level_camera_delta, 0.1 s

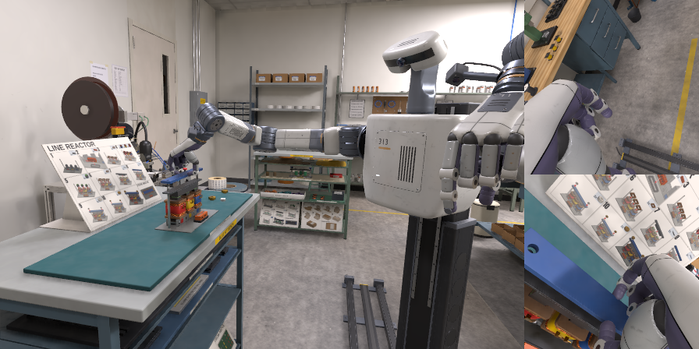R -255 204 1069, 5 98 16, -97 2 23, 16, tips 17 26 107, 18 68 107, 6 45 63, -10 43 56, -22 42 51. L 267 99 406, 0 100 0, 87 0 50, 45, tips 15 -6 124, 15 -88 126, 7 -44 74, -10 -40 66, -21 -39 60. Base. Camera 1223, 0 18 98, 100 -2 0

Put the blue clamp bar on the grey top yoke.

R500505500500499500485t501510497i501491496m500500500r500500500l501499500 L500500500t500500500i500499500m500500500r500500500l500500500 B500500500
